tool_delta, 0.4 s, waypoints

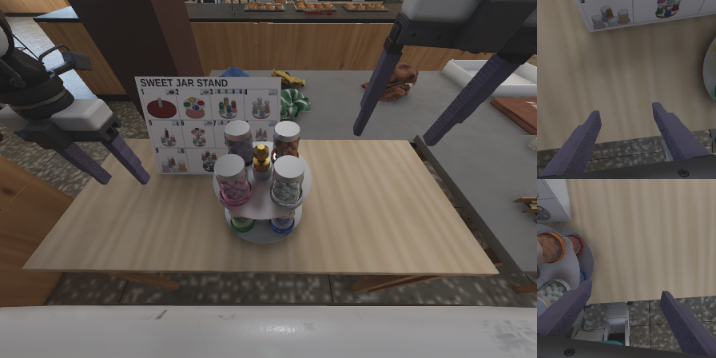R 206 184 239, 0 100 0, 97 0 -22, 100. L -315 307 238, 0 100 0, 100 0 0, 76. Base. Head 0 53. Camera 496, 0 80 60, 100 0 0

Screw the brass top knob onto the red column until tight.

done
